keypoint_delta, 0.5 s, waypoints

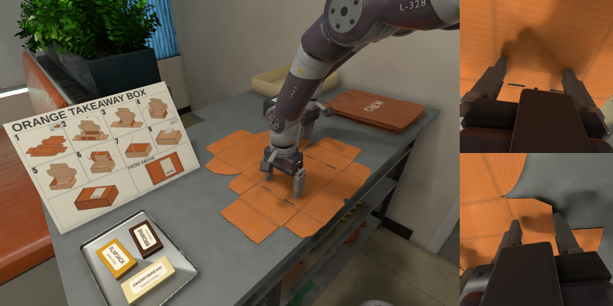R 229 469 764, -7 100 -6, 74 9 67, 53. L 122 483 541, 6 100 5, 67 0 -74, 93. Base. Camera 498, -4 56 83, 100 7 0

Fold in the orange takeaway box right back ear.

R458450461504499501498499495 L500512499506499498501499505 B500500500
